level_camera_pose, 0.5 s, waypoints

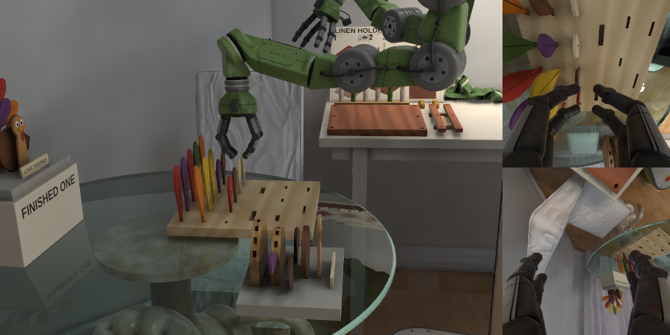R 177 320 2143, -51 83 -23, 40 0 -92, 126, tips 18 -74 147, 18 74 147, -18 74 147, -18 -74 147. L -45 493 1569, 0 99 -13, 99 -3 -17, 19, tips 19 17 146, 18 -17 146, -18 -17 146, -18 17 146. Base. Camera 651, -1 32 95, 100 3 0
R544580786449583477540500408126t500500500i500500500m500500500r500500500 L489623642500599487599497483019t500500500i500500500m500500500r500500500 B500500500

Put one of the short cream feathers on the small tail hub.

L487625660495594465599500487019m500499500
